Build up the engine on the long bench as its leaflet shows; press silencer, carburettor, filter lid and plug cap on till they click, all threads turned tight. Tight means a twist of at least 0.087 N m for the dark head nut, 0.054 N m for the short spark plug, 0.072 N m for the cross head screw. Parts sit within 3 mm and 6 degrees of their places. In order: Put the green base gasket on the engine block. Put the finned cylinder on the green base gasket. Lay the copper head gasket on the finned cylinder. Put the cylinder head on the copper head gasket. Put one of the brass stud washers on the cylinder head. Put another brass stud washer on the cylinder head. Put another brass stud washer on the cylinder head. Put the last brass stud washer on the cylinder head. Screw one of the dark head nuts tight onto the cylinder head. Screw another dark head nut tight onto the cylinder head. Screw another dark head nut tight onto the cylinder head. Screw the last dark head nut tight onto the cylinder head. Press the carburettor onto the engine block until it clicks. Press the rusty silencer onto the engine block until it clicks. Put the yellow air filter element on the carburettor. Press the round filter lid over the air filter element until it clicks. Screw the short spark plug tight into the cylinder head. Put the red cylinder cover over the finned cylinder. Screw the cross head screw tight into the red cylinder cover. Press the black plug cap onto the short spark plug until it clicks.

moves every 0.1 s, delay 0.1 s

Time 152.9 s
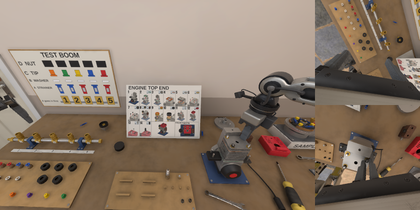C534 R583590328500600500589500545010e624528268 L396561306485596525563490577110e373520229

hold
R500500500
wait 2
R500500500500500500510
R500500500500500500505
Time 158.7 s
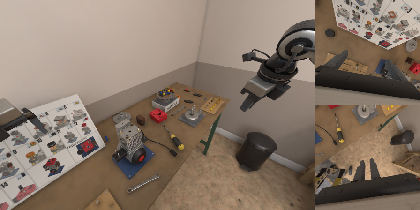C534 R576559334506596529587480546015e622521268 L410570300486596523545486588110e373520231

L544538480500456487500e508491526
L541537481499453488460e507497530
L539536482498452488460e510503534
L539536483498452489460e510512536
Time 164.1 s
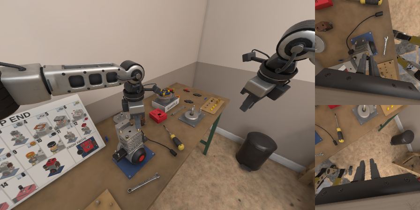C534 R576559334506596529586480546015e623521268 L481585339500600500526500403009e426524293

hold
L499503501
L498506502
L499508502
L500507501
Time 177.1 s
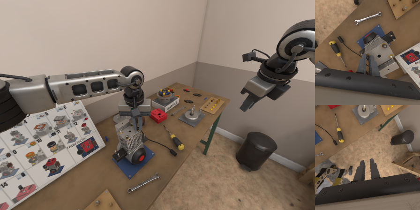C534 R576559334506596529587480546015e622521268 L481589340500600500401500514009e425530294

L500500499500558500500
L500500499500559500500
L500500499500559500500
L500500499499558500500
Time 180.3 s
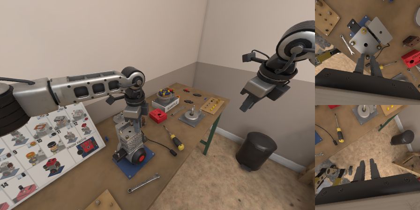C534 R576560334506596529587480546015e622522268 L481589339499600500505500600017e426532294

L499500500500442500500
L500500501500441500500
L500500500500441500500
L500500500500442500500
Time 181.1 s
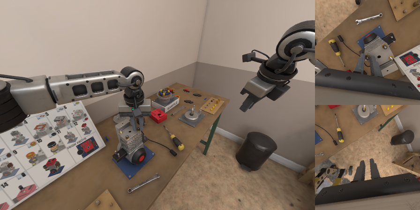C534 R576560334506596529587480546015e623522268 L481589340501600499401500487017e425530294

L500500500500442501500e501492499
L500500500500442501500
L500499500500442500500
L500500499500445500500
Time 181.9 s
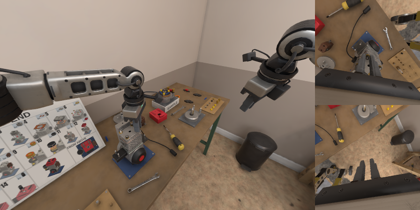C534 R576559334506596529587480546015e622521268 L481589340500600500478500402009e425526293

L500500500500556500500
L500500500500558500500
L500500500500559500500
L500500500500559500500
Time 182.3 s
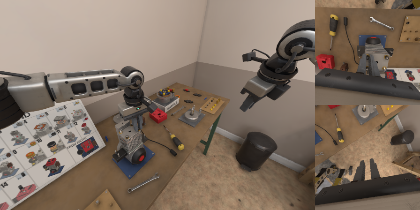C534 R576559334506596529587480546015e622521268 L481589340500600500413500450009e425528294

L500500500500559500500
L500500500500559500500
L500500500500558500500
L500500500500558500500
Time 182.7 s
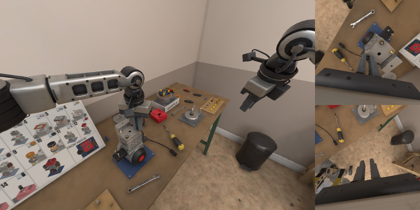C534 R576559334506596529587480546015e622521268 L481589340500600500406500535009e425529294

L500500500500559500500
L500500500500559500500
L500500500500558500500
L500500500500558500500
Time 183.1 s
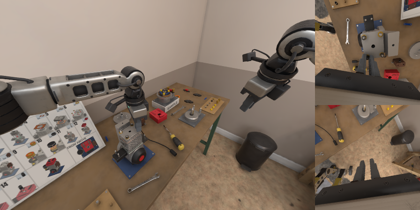C534 R576559334506596529587480546015e622521268 L481589340500600500467500594009e425531294

L500500500500559500500
L500500500500559500500
L500500500500558500500
L500500499500558500500
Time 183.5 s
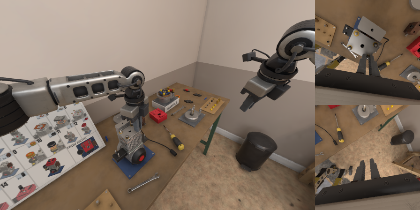C534 R576559334506596529587480546015e622521268 L481589340500600500551500586009e425532294

L500500499500559500500
L500500499500559500500
L500500500500558500500
L500500499500558500500
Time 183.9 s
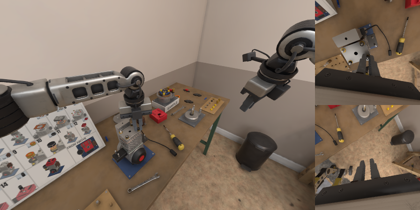C534 R576559334506596529587480546015e622521268 L481589339500600501599500515009e425532294

L500500499500559500500
L500500499500555501500
L500500499500534501500
L500500499500512500500
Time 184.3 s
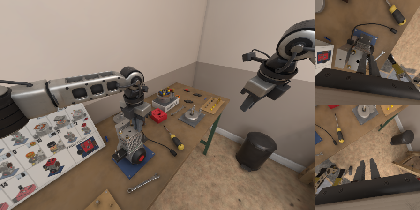C534 R576559334506596529587480546015e622521268 L481589339500600501579500439009e424533294

L500500499499502500500
hold
hold
L500500499500475500510
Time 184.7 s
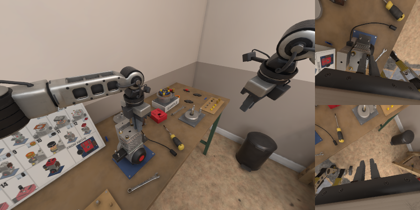C534 R576559334506596529587480546015e622521268 L481589339500600500576500435009e425533294

L500500499500451500508e502495501
L500500500500442500500
L500499501500441500500
L500499500500441500500
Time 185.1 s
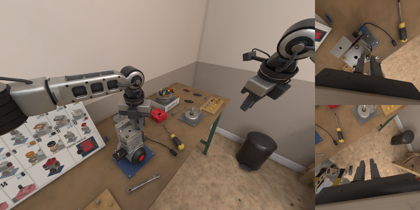C534 R576559334506596529587480546015e622521268 L481588339500600500600500498017e425531294

L500500500500441500500
L501500500500442500500
L500500500500442500500
L500500500500442500500
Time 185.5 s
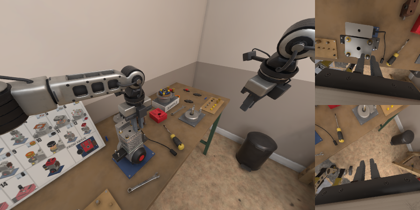C534 R576559334506595529587480546015e622521268 L481588339499600500566500575017e425531294

L500500500500441500500
L500500500500441500500
L500500501500442500500
L500500501500442500500
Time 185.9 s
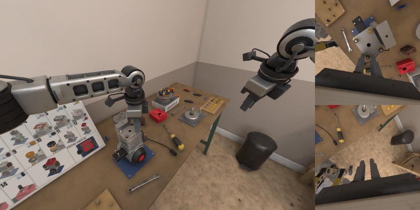C534 R576559334506596529587480546015e622521268 L481588339499600499484500599017e426530294

L500500500500441500500
L500500500500441500500
L499500500500442500500
L499500500500442500500
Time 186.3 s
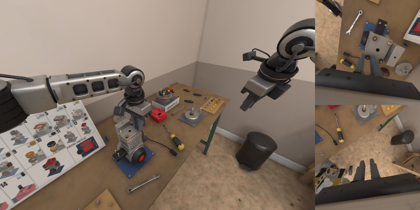C534 R576559334506596529587480546015e622521268 L481588340500600499414500551017e426530294

L500500500500441500500
L500500500500441500500e500495500
L500500500500442501500
L500500500500442501500
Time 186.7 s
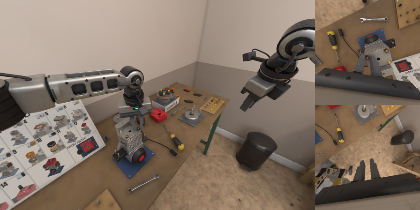C534 R576559334506596529587480546015e622522268 L480589340500600500406500466017e425529294

L500501499500442500500
L500500499500441500500
L500500500500445500500
L500500500500466500500
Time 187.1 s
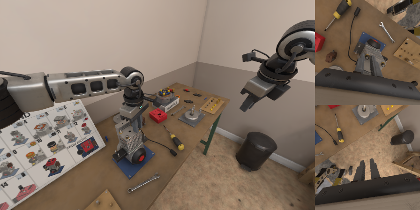C534 R576559334506596529587480546015e623521268 L481589339500600500465500406017e425528294

L500500500500492500483
L500500500500522500500
L500500499500546500500
L500500500500557500500
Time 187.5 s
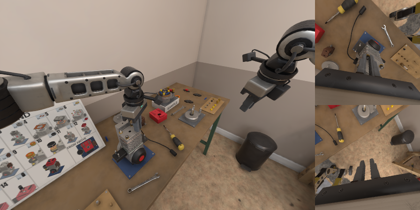C534 R576559334506596529587480546015e622521268 L481589339500600500461500408009e425528293

L500500500500559500500
L500500500500558500500
L500500500500558500500
L500500500500558500500
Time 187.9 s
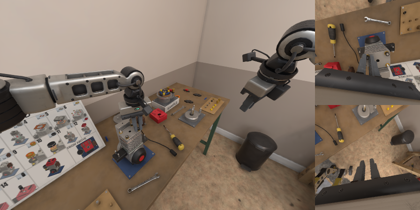C534 R576559334506596529587480546015e622521268 L481589340500600500405500470009e425529294

L500500500500558500500
L500500500500559500500
L500500500500559500500
L500500500500558500500
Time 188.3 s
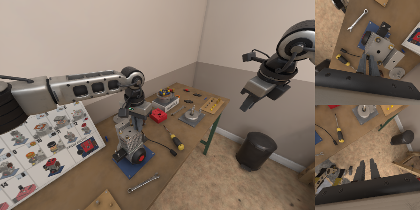C534 R576559334506596529587480546015e622521268 L481589340500600500416500555009e425530294

L500500500500558500500
L500499500500558500500
L500499499500558500500
L500499499500559500500
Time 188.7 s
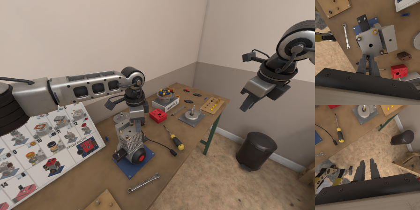C534 R576559334506596529587480546015e622521268 L481589339499600500487500599009e425531294

L500499499500559500500
L500499499499558500500
L500499499499558500500
L500499499500558500500
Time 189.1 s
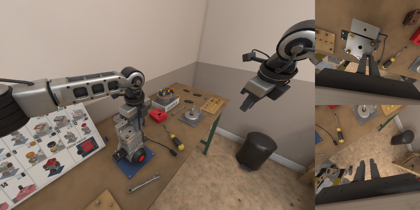C534 R576559334506596529587480546015e622521268 L481589339500600500568500573009e425532294

L500499499500555500500
L500499499500535500500
L500499500500513500500
hold
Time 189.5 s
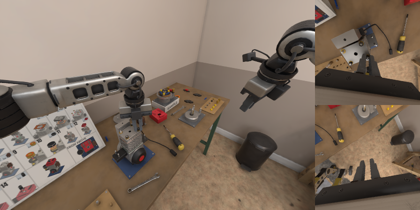C534 R576559334506596529587480546015e622521268 L481589339500600500598500520010e425533294

hold
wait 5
L500498500500500500510
L500498500500500500507
hold
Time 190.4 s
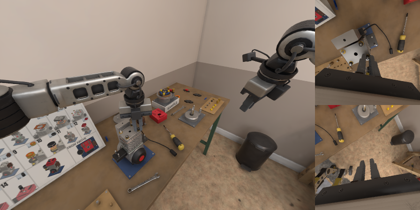C534 R576559334506596529587480546015e622521268 L481589339500600500598500519020e425533294

L500501500
hold
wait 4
L500501499
hold
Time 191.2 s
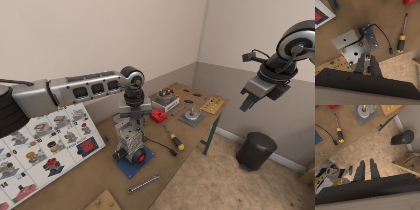C534 R576559334506596529587480546015e622521268 L481589339500600500598500519017e425533294

hold
hold
L500496500
L500490500
L499483497e498488499
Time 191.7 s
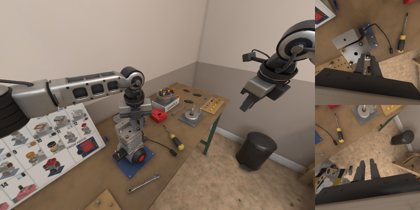C534 R576559334506596529587480546015e622521268 L481589339500600500598500519017e425532294

L497480492
L494486481500497500500
L492497470500494500500
L489512460500490500500
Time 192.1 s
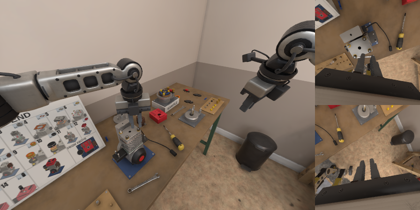C534 R576560334506596529587480546015e622522268 L479582335500600500598500521017e421528292

L487524454500486500500
L486532452499483500500
L487536453499482500504
L488538455499481500500
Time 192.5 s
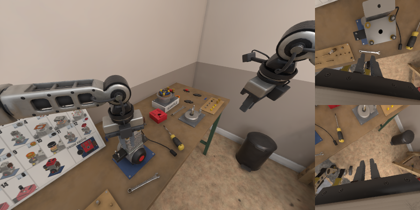C534 R576560334506596529587480546015e623522268 L474591316500600501592500539017e409532287

L489539457499481500500
L489541458499482500500
L489542460500484500500e485522487
L490541465500487499500e489520488
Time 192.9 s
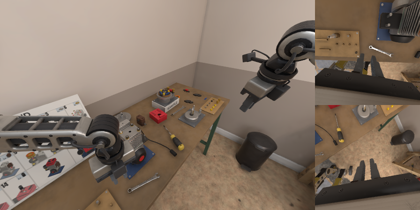C534 R576560334506596529587480546015e623522268 L469608297499600500578500563021e400541281

L492538472500491500500e492521490
L495529482
L498518491500499500500
L499509497
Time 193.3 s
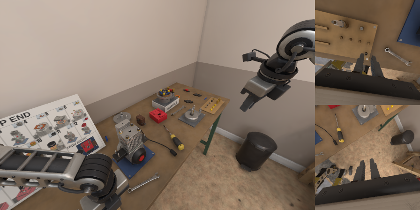C534 R576559334506596529587480546015e623521268 L466623285500600500568500573021e397549277

hold
hold
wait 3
L500499501
hold
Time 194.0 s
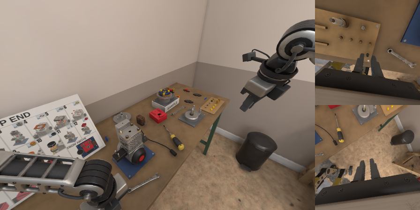C534 R576559334506596529587480546015e622521268 L465626284500600500568500573021e397551276

hold
hold
L500504500
L500509500499499500500
L501514500
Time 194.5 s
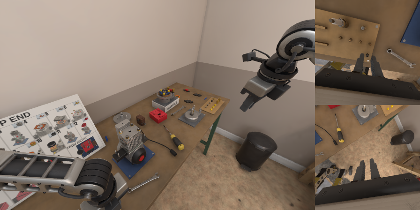C534 R576559334506596529587480546015e622521268 L465626284500600500568500573021e397551276

L501517500500499500500
L500514500
L500508500500499500500
hold
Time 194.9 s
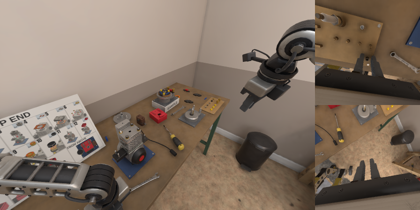C534 R576559334506596529587480546015e622521268 L466632284500600500567500574021e398554276

hold
L500500500500500500479
hold
hold
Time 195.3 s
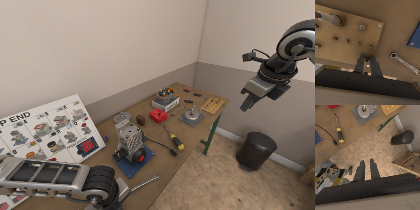C534 R576559334506596529587480546015e622521268 L466633284500600499567501575009e398555276

hold
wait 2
L500494500
L500487501500499500500
L500475505500490500500
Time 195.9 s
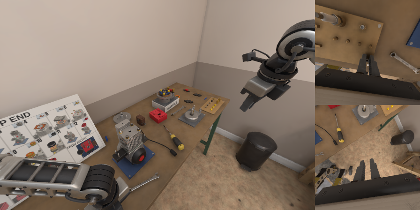C534 R576559334506596529587480546015e622521268 L466631284500600499567501575009e398554276

L500465510500478500500
L500462515500464500500
L499466519500453500500e498488501
L499471520500448500500e500490502
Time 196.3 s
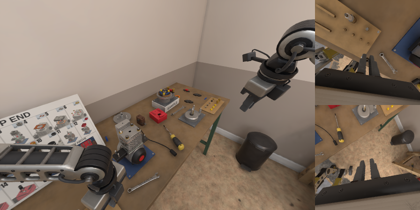C534 R576559334506596529587480546015e622521268 L466617289500600500531500595009e396549276

L500475520500447501500e502491504
L500478519500446501500e503494504
L500479520500446500500e504494504
L500481520500447500500e503494504
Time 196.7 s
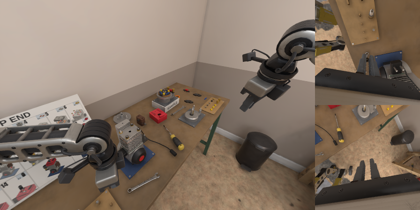C534 R576559334506595529587480546015e622521268 L465606298500600499453500588009e397545278

L500482520500447500500
L500482520500447500500
L499482520500447501500
L499483521500446501500
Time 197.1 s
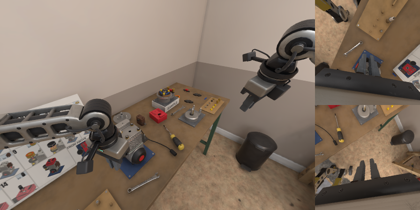C534 R576559334506596529587480546015e622521268 L465598307500600499404501528009e398543279

L500484522501446500500
L500484523501447500500
L500483525500447500500e510491508
L499482528500446500500e510488508
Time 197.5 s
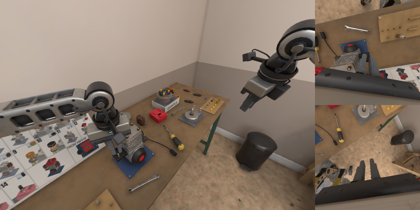C534 R576559334506595529587480546015e622521268 L465591317500600500413500451009e401541282

L499483531500448500500
L500485534500455500500
L500488534500464500500
L500496525501479501500
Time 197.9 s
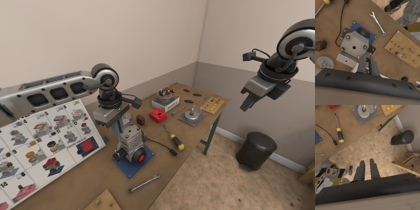C534 R576559334506595529587480546015e622521268 L465583330500600499467500405009e407536286

L499504514
L499505506
hold
hold
